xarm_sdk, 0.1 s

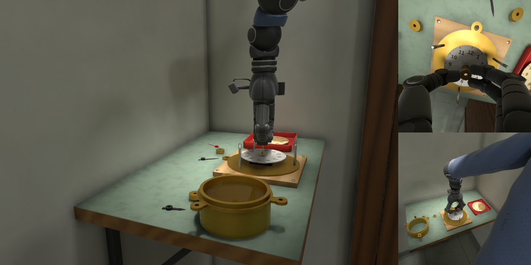R 681 -13 71, 0 0 -100, 84 -54 0, 13, tips 0 -19 158, 15 17 160, -15 18 160. Base. Camera 41 374 279, 92 -31 -23, -33 -94 -3
arm.set_servo_cartesian([681.4, -13.5, 70.9, -179.8, 0.2, 57.1])
arm.set_gripper_position(75)
arm.move_thumb(0.0, -18.7, 158.1)
arm.move_index(15.2, 16.9, 160.4)
arm.move_middle(-15.2, 17.6, 160.3)
base.move(0.0, 0.0, 0.0)

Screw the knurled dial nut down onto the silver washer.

arm.set_servo_cartesian([681.5, -13.2, 68.8, -179.9, 0.2, 57.1])
arm.set_gripper_position(0)
arm.move_thumb(0.0, -15.1, 156.0)
arm.move_index(15.2, 12.2, 158.2)
arm.move_middle(-15.2, 12.8, 158.1)
